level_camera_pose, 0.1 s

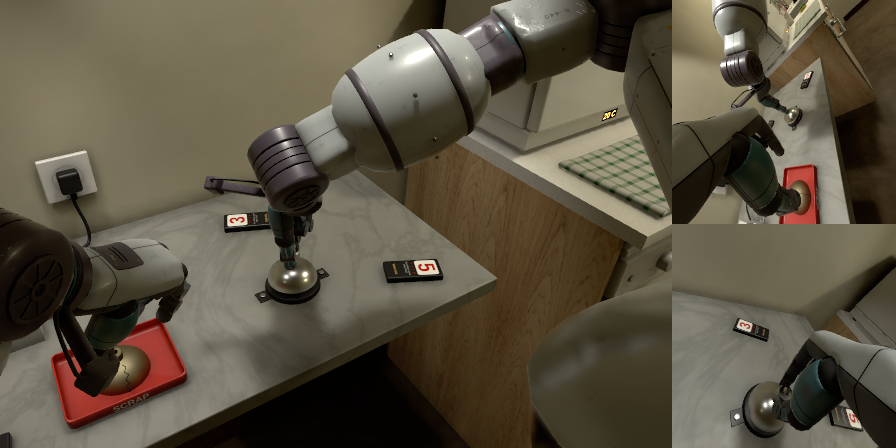R -60 563 711, -2 100 0, 15 0 99, 9, tips 21 37 153, 24 77 155, 9 55 78. L -207 453 421, -24 95 21, -51 6 -86, 38, tips 22 -18 153, 22 -99 155, 8 -54 93. Camera 640, 1 58 81, 100 -2 0
R485641428498600500515500599009t500500500i500500500m500500500 L448613355476595521449506414038t500500500i500500500m500500500

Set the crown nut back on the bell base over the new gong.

R485641427500600500557500582000t503514496i502486496
